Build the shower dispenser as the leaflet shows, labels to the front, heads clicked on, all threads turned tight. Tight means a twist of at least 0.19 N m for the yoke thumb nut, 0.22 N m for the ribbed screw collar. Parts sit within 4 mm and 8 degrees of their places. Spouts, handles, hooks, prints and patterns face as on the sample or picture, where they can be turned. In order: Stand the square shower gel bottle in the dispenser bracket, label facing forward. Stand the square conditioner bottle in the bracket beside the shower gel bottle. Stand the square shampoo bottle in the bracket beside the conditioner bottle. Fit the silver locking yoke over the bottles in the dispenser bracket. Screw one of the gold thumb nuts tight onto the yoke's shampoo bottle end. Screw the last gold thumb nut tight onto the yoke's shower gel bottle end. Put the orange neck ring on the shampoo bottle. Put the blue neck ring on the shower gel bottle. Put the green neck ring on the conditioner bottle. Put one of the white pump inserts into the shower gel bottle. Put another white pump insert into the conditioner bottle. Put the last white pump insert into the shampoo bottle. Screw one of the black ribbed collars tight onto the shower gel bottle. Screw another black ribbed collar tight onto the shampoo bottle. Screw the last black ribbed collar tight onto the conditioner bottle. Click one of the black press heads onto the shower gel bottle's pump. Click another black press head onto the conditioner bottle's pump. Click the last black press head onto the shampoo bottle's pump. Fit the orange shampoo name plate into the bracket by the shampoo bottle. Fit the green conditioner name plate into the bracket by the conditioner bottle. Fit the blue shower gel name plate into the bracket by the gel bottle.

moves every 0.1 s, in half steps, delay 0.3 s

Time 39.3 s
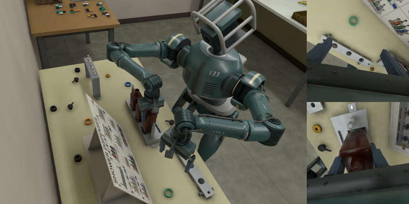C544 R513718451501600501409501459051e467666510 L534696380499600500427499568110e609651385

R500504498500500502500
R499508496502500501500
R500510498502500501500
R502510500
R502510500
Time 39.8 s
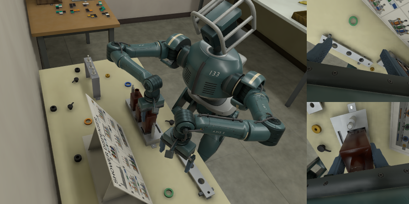C544 R513719450500600502409501460051e467667509 L534696380499600500427499568110e609651386

R500510500
R500510500
R500510500
R500510500
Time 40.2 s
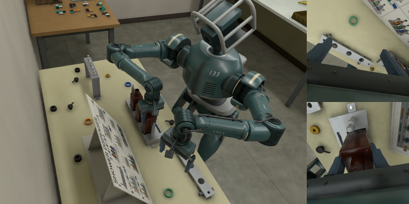C544 R513721450500600502409501459051e467668509 L534696380499600500427499568110e609651386

R500508500
R500508500
R500510500
R500510500
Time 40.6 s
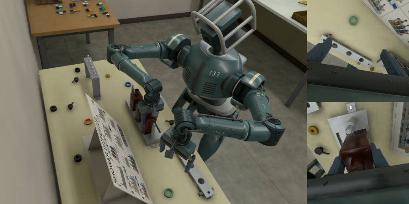C544 R513723450500600502409501459051e467669509 L534696380499600500427499568110e609651385

R500510500
R500510500
R498510500
hold
